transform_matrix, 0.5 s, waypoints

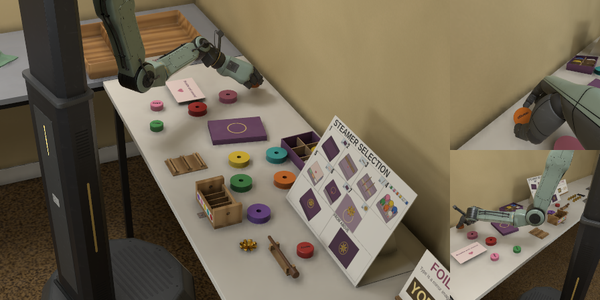R 681 68 56, 65 18 -74, 26 -97 0, 24, tips 20 26 148, 20 85 150, 8 52 79, -14 50 70. Base. Camera -875 -1869 1390, 49 67 -55, 80 -59 0
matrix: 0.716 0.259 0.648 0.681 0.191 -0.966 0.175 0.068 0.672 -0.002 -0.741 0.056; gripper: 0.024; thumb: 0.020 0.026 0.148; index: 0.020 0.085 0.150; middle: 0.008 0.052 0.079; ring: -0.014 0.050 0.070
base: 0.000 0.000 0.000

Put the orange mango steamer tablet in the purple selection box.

matrix: 0.720 0.246 0.649 0.645 0.183 -0.969 0.164 -0.035 0.670 0.001 -0.743 0.089; gripper: 0.009; thumb: 0.020 0.032 0.148; index: 0.021 0.080 0.149; middle: 0.008 0.053 0.078
